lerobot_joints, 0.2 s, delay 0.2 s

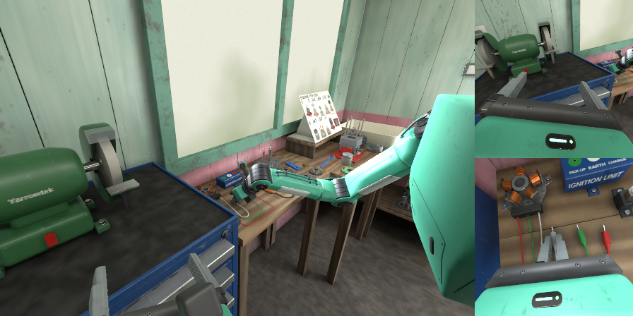R joints 30 20 -38 101 3 -91 -124, 663 -191 16, 58 -21 -79, -33 -94 0, 11. L joints 12 7 38 134 69 -84 129, 512 348 282, 86 -51 -7, -50 -79 -34, 110. Torso joints 603. Base. Camera 320 482 539, 41 -82 -40, -89 -45 1
{"right_j1.pos": 30.2, "right_j2.pos": 20.5, "right_j3.pos": -38.1, "right_j4.pos": 100.9, "right_j5.pos": 2.8, "right_j6.pos": -90.8, "right_j7.pos": -124.2, "right_grip.pos": 10, "left_j1.pos": 11.8, "left_j2.pos": 7.0, "left_j3.pos": 37.8, "left_j4.pos": 133.5, "left_j5.pos": 69.4, "left_j6.pos": -83.7, "left_j7.pos": 128.6, "left_grip.pos": 100, "t1.pos": 602.6, "forward.pos": 0.0, "left.pos": 0.0, "turn_left.pos": 0.0}

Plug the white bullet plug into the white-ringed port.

{"right_j1.pos": 30.9, "right_j2.pos": 20.1, "right_j3.pos": -36.8, "right_j4.pos": 101.4, "right_j5.pos": 4.0, "right_j6.pos": -92.7, "right_j7.pos": -123.4, "right_grip.pos": 0, "left_j1.pos": 11.9, "left_j2.pos": 7.1, "left_j3.pos": 37.9, "left_j4.pos": 133.5, "left_j5.pos": 69.4, "left_j6.pos": -83.8, "left_j7.pos": 128.7, "left_grip.pos": 100, "t1.pos": 602.3, "forward.pos": 0.0, "left.pos": 0.1, "turn_left.pos": 0.0}
